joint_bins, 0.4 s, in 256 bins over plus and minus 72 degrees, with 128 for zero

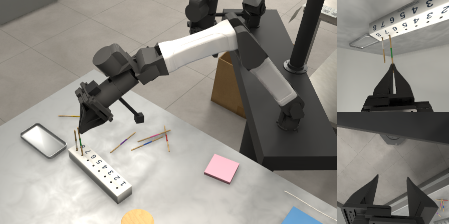R joints 53 32 68 79 92 50, 270 27 106, 4 0 -100, -5 100 0, 75. L joints -11 40 67 16 100 5, 665 446 132, 78 33 -53, -38 93 3, 3. Camera 499 1192 885, -5 -73 -68, -100 4 4

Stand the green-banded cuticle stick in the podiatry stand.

128 128 128 128 128 128 255 128 128 130 126 128 128 0
